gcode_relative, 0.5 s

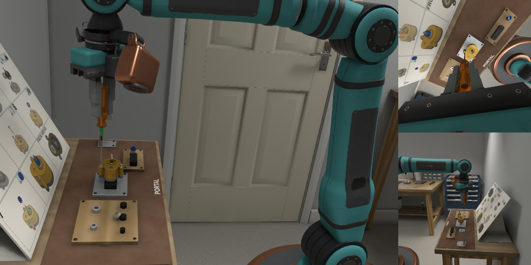R 690 15 177, 0 0 -100, -76 -65 0, 19. Camera 691 760 433, -24 -90 -36, -97 22 11

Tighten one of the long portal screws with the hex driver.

G91 G1 X1.0 Y0.1 Z-4.5 A0.0 B0.0 C0.0 S0.4
